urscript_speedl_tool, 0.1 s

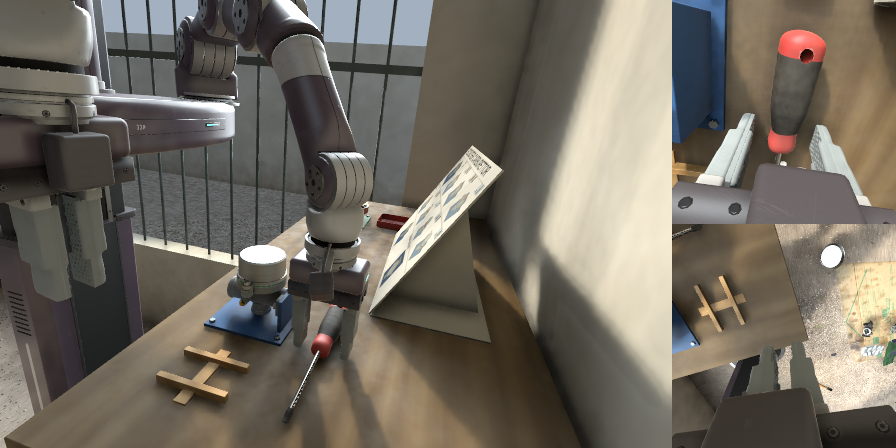R -201 145 250, 0 100 0, -40 0 -91, 16. L 9 305 401, 0 100 0, 96 1 -29, 56. Base. Camera 325, 3 32 95, 100 -9 0

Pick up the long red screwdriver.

speedl(in_tool([0.000, 0.000, 0.000, 0.00, 0.00, 0.00]), a=5) # right
rq_move(212) # right
speedl(in_tool([-0.001, 0.005, 0.005, 0.00, 0.00, 0.00]), a=5) # left
rq_move(103) # left
set_base([0.000, 0.000, 0.00])
